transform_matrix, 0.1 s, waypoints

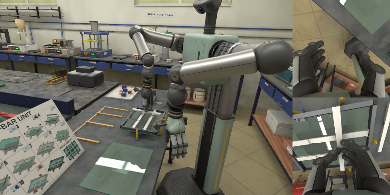R 390 -74 963, 0 0 -100, -60 -80 0, 0, tips 0 -9 145, 23 7 147, 0 7 146, -23 7 147. L 410 377 989, 0 1 -100, 2 -100 -1, 89, tips 0 54 145, 23 -52 147, 0 -53 147, -23 -52 147. Base. Camera 715 960 1456, -28 -89 -36, -96 29 3
right matrix: 0.800 -0.599 0.003 0.390 -0.599 -0.800 -0.003 -0.074 0.004 0.000 -1.000 0.963; gripper: 0.000; thumb: 0.000 -0.009 0.145; index: 0.023 0.007 0.147; middle: 0.000 0.007 0.146; ring: -0.023 0.007 0.147
left matrix: 1.000 0.019 -0.005 0.410 0.019 -1.000 0.006 0.377 -0.005 -0.006 -1.000 0.989; gripper: 0.089; thumb: 0.000 0.054 0.145; index: 0.023 -0.052 0.147; middle: 0.000 -0.053 0.147; ring: -0.023 -0.052 0.147
base: 0.000 0.000 0.000

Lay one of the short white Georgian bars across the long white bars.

right matrix: 0.830 -0.558 0.001 0.386 -0.558 -0.830 0.003 -0.066 -0.001 -0.003 -1.000 0.954; thumb: 0.000 0.004 0.139; index: 0.023 0.000 0.144; middle: 0.000 0.001 0.144; ring: -0.023 0.000 0.144
left matrix: 1.000 0.012 -0.003 0.411 0.012 -1.000 0.006 0.376 -0.003 -0.006 -1.000 0.989; gripper: 0.090; thumb: 0.000 0.055 0.145; index: 0.023 -0.053 0.147; ring: -0.023 -0.053 0.147
